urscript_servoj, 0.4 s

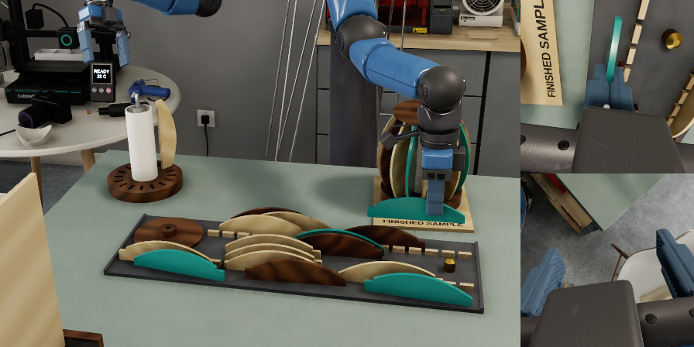R joints -15 23 94 32 -104 -95, 548 24 1072, 3 53 -85, 85 43 31, 94. L joints 89 31 66 -1 -95 58, 86 759 948, -1 3 -100, 54 84 2, 5. Torso joints 802. Base. Camera 755 1780 1593, -28 -85 -43, -94 33 -2
servoj([-0.2545, 0.4066, 1.6405, 0.5499, -1.8130, -1.6664]) # right
rq_move(0) # right
servoj([1.5539, 0.5325, 1.1522, -0.0130, -1.6511, 1.0166]) # left
rq_move(242) # left
set_torso([0.802])
set_base([0.000, 0.000, 0.0000])

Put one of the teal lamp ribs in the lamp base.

servoj([-0.2547, 0.4057, 1.6427, 0.5500, -1.8135, -1.6658]) # right
servoj([1.3709, 0.2756, 1.6269, -0.1130, -1.6989, 1.0266]) # left
rq_move(255) # left
